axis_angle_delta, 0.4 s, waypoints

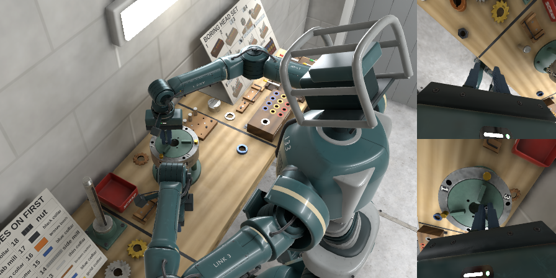R 527 24 159, 1 0 -100, 83 55 0, 7. L 313 270 199, 0 0 -100, 52 -85 0, 30. Base. Camera -70 725 1219, 35 -55 -76, -85 -53 0

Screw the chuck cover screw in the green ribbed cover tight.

right position: -0.1 0.1 0.1; rotation: 0.01 0.01 -1.00 48.8; gripper: 0.0
left position: 0.0 0.0 0.0
base: 0.0 0.0 0.0
